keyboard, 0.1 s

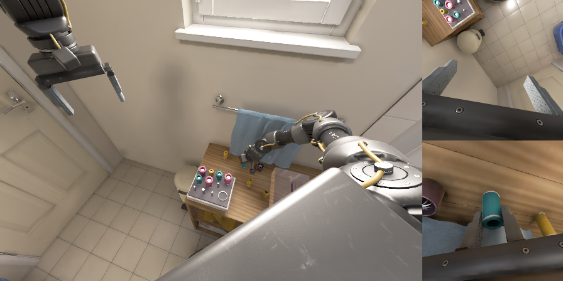R 209 816 530, -7 94 34, -98 0 -21, 30. L -297 241 337, 0 100 0, -88 0 -47, 110. Base. Camera 866, 0 76 65, 100 0 0

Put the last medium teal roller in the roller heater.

R> r3 x30
